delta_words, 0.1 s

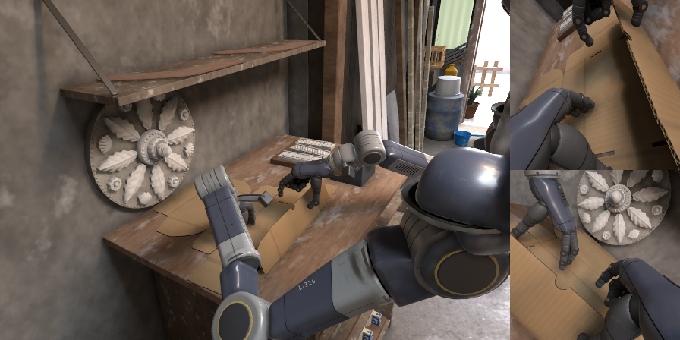R 82 497 861, -34 94 9, -89 -35 30, 47, tips 12 5 121, 15 89 123, 6 44 74, -10 40 67, -21 39 60. L -59 545 779, -1 100 4, -28 4 -96, 96, tips 16 12 123, 21 -106 124, 5 -106 125, -13 -107 122, -28 -104 102. Base. Camera 559, -2 42 91, 100 6 0

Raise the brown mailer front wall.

R right 45 up 7 away 12 tipnear 2 ccw 1 tipleft 1 open 1t498500503i500503502m500499499r500500500l499500500 L left 1 down 22 near 5 tipnear 2 ccw 1 close 8t507487504i500500500m498518503 B500500500
